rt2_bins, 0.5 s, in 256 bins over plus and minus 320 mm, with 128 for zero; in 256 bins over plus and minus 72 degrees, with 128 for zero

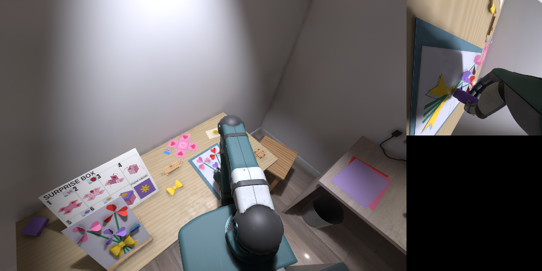R 413 -99 56, 53 -69 -49, 78 62 -4, 19, tips 14 29 124, 20 62 125, 4 63 125. Base. Camera 12 152 962, 61 -17 -78, -28 -96 0

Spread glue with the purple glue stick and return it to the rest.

0 127 125 130 128 128 126 244 128 128 128 128 128 128 128 128 128 128 128 128
